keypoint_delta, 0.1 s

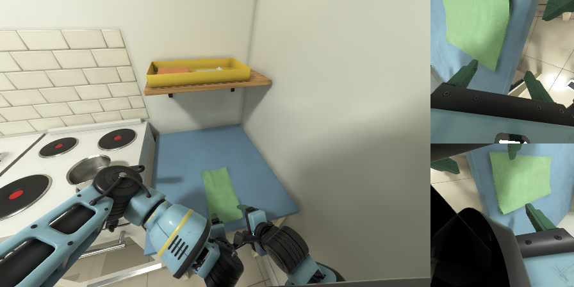R 105 559 220, -29 76 58, -20 -65 74, 90. L 6 588 198, -6 76 65, 19 65 -74, 95. Base. Head -3 40. Camera 1403, 0 64 76, 100 0 0

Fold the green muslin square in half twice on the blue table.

R500523502 L500513503500500500500500500 B500500500
